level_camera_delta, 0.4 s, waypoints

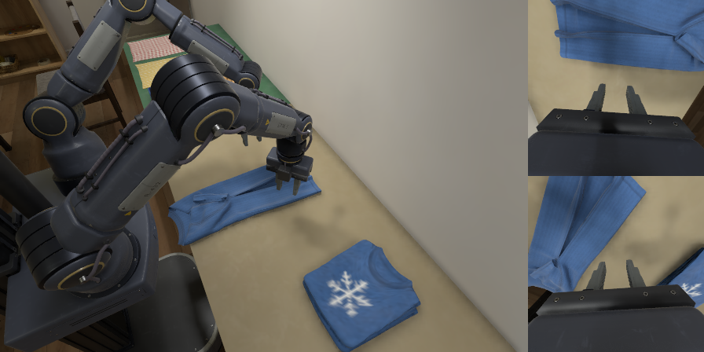R 55 647 521, -1 100 -1, 92 1 -39, 37. L -50 648 725, 0 100 1, -89 0 -45, 38. Base. Camera 1559, -1 75 66, 100 2 0

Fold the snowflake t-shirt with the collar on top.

R500500499 L500500500500500500500 B504516480
